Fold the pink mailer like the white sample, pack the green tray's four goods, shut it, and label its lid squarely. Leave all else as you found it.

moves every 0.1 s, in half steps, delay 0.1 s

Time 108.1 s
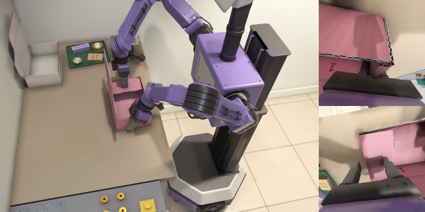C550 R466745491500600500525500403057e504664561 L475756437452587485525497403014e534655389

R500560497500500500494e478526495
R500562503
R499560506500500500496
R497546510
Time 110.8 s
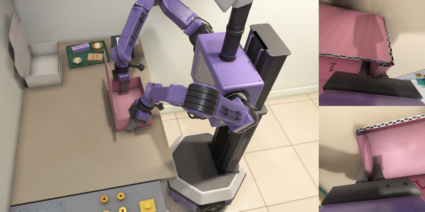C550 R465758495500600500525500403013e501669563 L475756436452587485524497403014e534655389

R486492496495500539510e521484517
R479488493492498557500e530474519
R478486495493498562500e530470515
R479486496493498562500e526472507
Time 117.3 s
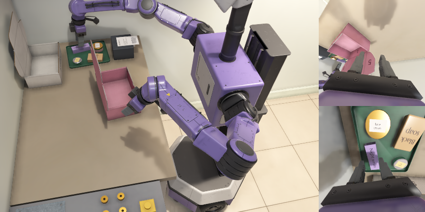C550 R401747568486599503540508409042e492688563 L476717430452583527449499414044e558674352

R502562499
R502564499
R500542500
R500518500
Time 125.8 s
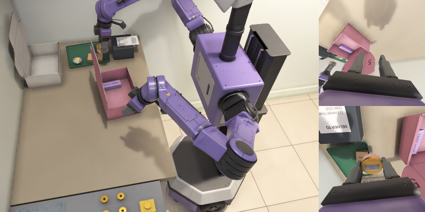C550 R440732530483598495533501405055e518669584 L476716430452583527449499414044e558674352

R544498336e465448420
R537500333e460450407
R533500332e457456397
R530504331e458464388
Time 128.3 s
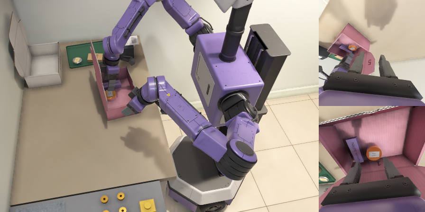C550 R449735491483598494533500406064e507658559 L476717430452583527449499414044e558675352

R486494664503500495500e541530607
R483500669503500495500e545540605
R480504669505502493500e543544593
R468504663505502493500e533546574
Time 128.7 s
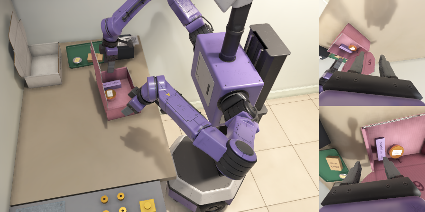C550 R447734515486599495533500406064e515664577 L476717430452583527449499414044e558675352

R434506636505500493500e499536531
R395508606505500493503e460526485
R361510569505500493500e422522437
R345510543506500495500e400530406
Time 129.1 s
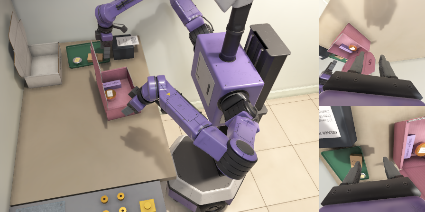C550 R435735537490599497533500405067e511669578 L477716431452583527449499414044e558674352

R352512525505500496500e399542394
R367514518e402558392
R387528515503500500500
R416562510
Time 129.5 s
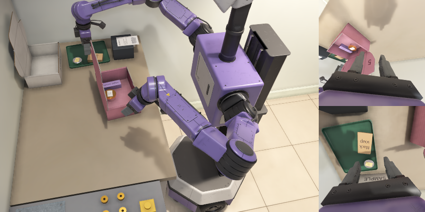C550 R411736542493600499533501405067e494678560 L476717430452583527449499414044e558674352

R442586505503500500500
R471572502
hold
hold
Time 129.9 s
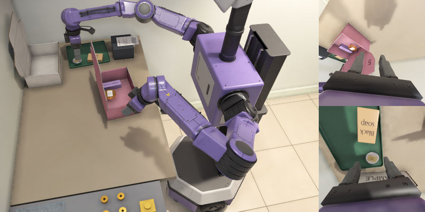C550 R401748543494600500533502406067e488688552 L476717430452583527449499414044e558674352

R499502498
hold
hold
hold
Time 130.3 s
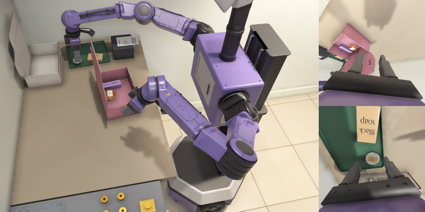C550 R401748543493600500533503406067e488688551 L476717430452583527449499414044e558674352

R500522500
R500542500
R500548500
R497534500
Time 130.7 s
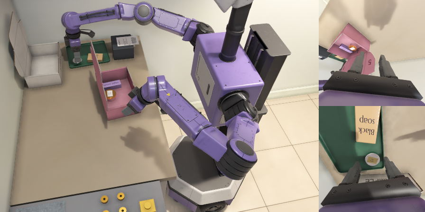C550 R401752543493600501533503405067e488690551 L476716430452583527449499414044e558674352

hold
R500506500500500500474
R500502500
R500504500
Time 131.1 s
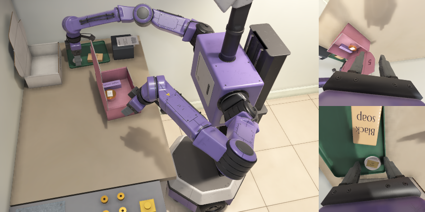C550 R401756543493600501533503406046e487691551 L476717430452583527449499414044e558674352

hold
hold
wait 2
R500508500500500500507
R500512503
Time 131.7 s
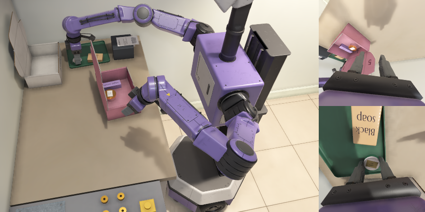C550 R401756543493600501533503405051e487691551 L476717430452583527449499414044e558674352

R500512503
R500506503
R500502500
hold
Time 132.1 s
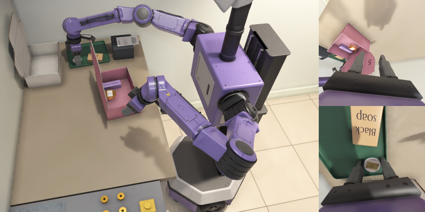C550 R401758544493600501533503405051e487692551 L476717430452583527449499414044e558674352

R500502500500500500492
hold
hold
hold
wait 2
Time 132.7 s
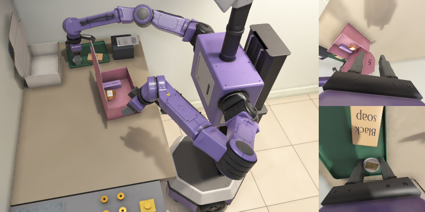C550 R401758543493600501533503405046e487692551 L476717430452583527449499414044e558674352

R500456500
R503412500
R518376496
R543376494e539424546
R578410489e563412580
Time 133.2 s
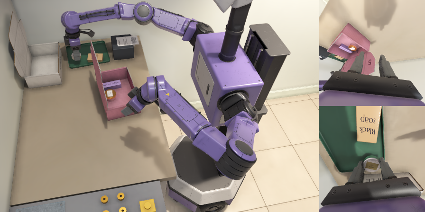C550 R402744543493600501533503405046e490683554 L476717430452583527449499414044e558674352

R607446487e579418601
R630476481499500498500e591430606
R649486472e598446601
R650490448496500498500e589460580
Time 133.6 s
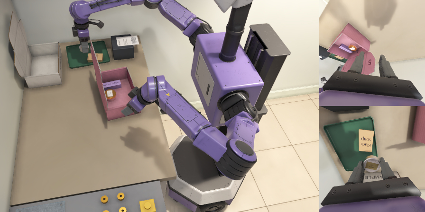C550 R419734541492600500532503405046e504670571 L476717430452583527449499414044e558674352

R639494418e567466546
R619496389e539464510
R601500370e514460476
R588500357e500458454
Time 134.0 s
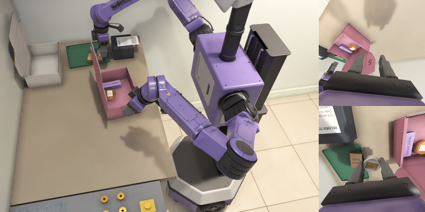C550 R442733527492600499532502405046e513664576 L476716430452583527449499414044e558674352

R584502352498500497500e490458439
R582502352e487458429
R582506352e485460420
R571530373
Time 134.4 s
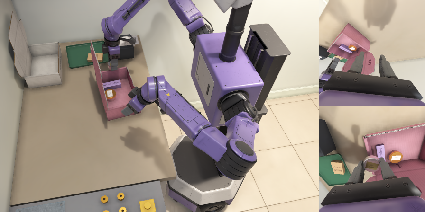C550 R456733503493600499532501405046e512657564 L476716430452583527449499414044e558674352

R549568410
R528606452
R511630481e453534473
R505618493
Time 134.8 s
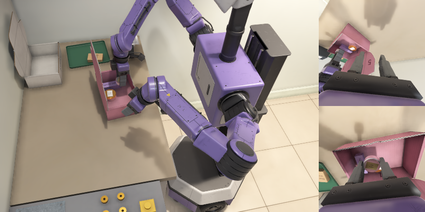C550 R464747488494600499532501405046e507657555 L476717430452583527449499414044e558674352

R502582499
R502544499
hold
hold
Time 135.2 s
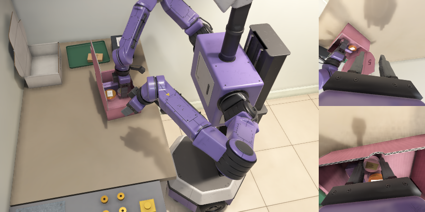C550 R464758488494600498532500405046e503661553 L476717430452583527449499414044e558674352

hold
hold
R500500500499500498509
R500496500
R500484500
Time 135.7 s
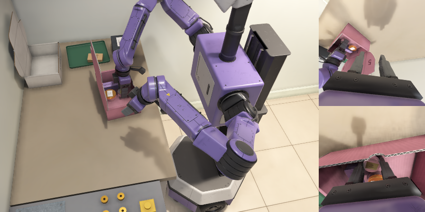C550 R464758488494600498532500405055e503661553 L476717430452583527449499414044e558674352

R500464500
R500432500
R500402503e533474522
R490390520500502500500e539476533
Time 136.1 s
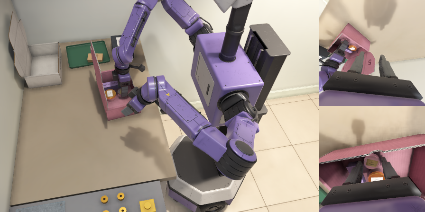C550 R464751488494600498532500405055e506658555 L476717430452583527449499414044e558674352

R479398545500506500500e536484543
R458432582500510497500e531500555
R444466613502514496500e521516562
R433492634502516496500e514530566
